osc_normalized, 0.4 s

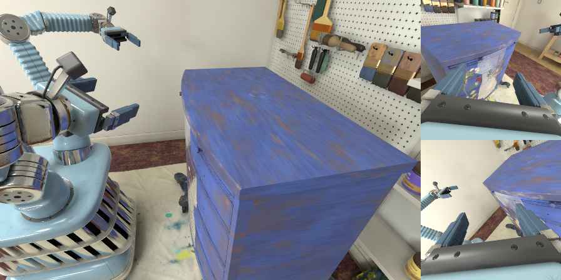R 369 -309 970, 46 87 -20, 77 -50 -39, 94. L 352 294 970, 60 -75 -28, -79 -62 -2, 94. Camera 469 -759 1147, 20 81 -55, 97 -22 3

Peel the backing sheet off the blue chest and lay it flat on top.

[0.091, 0.012, -0.208, -0.192, -0.006, -0.165, -0.91, 0.096, -0.209, -0.039, -0.013, 0.002, 0.146, -0.94]
